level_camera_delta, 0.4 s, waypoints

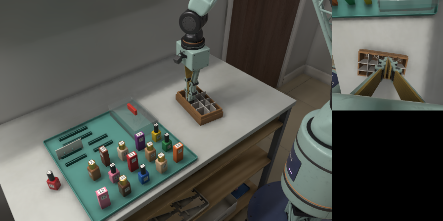R 91 758 1003, 0 100 0, -48 0 88, 1. Base. Camera 827, -1 64 77, 100 2 0

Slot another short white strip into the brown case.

R500510500500500500499 B500500500
